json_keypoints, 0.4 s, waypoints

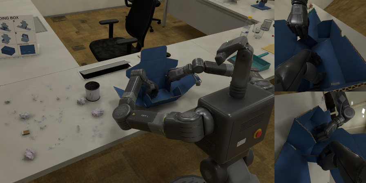R 575 -100 78, 57 -1 -82, 15 98 9, 0, tips 14 39 123, 17 51 125, 6 45 63, -10 43 56, -22 42 51. L 553 47 21, 0 0 -100, -14 99 0, 35, tips 16 -24 123, 21 -75 125, 4 -74 125, -13 -78 122, -28 -79 109. Base. Camera -370 760 963, 66 -43 -61, -51 -86 6
{"right": {"points": [506.2, -98.3, 176.6, 573.6, -109.8, 77.5, 576.7, -90.1, 79.3], "thumb": [13.6, 39.1, 123.4], "index": [16.6, 50.9, 125.4], "middle": [6.5, 44.8, 62.9], "ring": [-10.2, 42.8, 56.1], "little": [-22.0, 41.9, 51.1]}, "left": {"points": [553.9, 46.8, 141.1, 549.3, 74.5, 21.2, 557.2, 20.0, 21.0], "thumb": [15.9, -24.2, 123.5], "index": [20.6, -74.5, 125.3], "middle": [4.0, -74.0, 124.9], "ring": [-12.8, -77.5, 122.0], "little": [-27.6, -79.2, 109.3]}, "base": [0.0, 0.0, 0.000]}

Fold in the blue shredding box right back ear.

{"right": {"points": [507.2, -99.0, 172.4, 573.7, -111.3, 72.8, 576.8, -91.6, 74.4], "thumb": [19.3, 56.0, 116.7], "index": [20.5, 33.0, 117.7], "middle": [6.5, 44.8, 62.8], "ring": [-10.6, 42.3, 55.7], "little": [-21.3, 41.0, 51.8]}, "left": {"points": [542.4, 51.9, 227.4, 548.9, 85.8, 107.5, 556.2, 18.1, 108.1], "thumb": [14.9, -15.5, 124.6], "index": [20.6, -77.7, 125.3], "middle": [4.0, -78.2, 125.4], "ring": [-12.8, -77.9, 121.9], "little": [-27.6, -80.2, 109.3]}, "base": [0.1, 0.0, 0.000]}
